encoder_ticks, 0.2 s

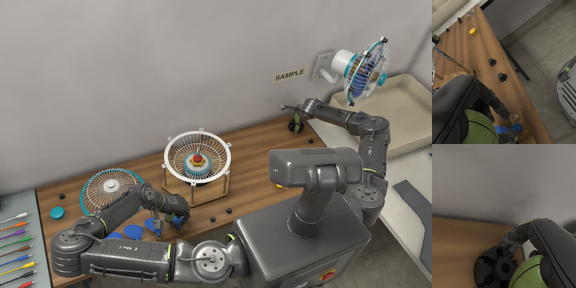R joints 85 51 -112 64 61 -45 69, 617 -460 19, 0 0 -100, 83 -55 0, 62, tips 15 6 125, 23 83 126, 6 83 125, -10 40 66, -21 39 59. L joints 98 65 -122 118 117 -42 -57, 338 190 54, -6 0 -100, 0 100 0, 7, tips 15 -31 124, 16 -62 125, 7 -43 74, -10 -40 66, -22 -39 60. Torso joints 403. Base. Camera -281 403 1222, 58 -31 -76, -41 -91 6
3017,2623,772,2779,2742,1541,2830,62,15,6,125,23,83,126,6,83,125,-10,40,66,-21,39,59,3158,2787,656,3388,3374,1573,1397,7,15,-31,124,16,-62,125,7,-43,74,-10,-40,66,-22,-39,60,403,0,0,2048

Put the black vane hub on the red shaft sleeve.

3047,2636,779,2842,2722,1494,2855,45,17,33,122,22,71,125,6,71,122,-10,40,63,-21,39,57,3158,2788,655,3389,3374,1573,1397,7,15,-31,124,15,-63,125,7,-43,74,-10,-40,66,-21,-39,60,403,0,0,2048
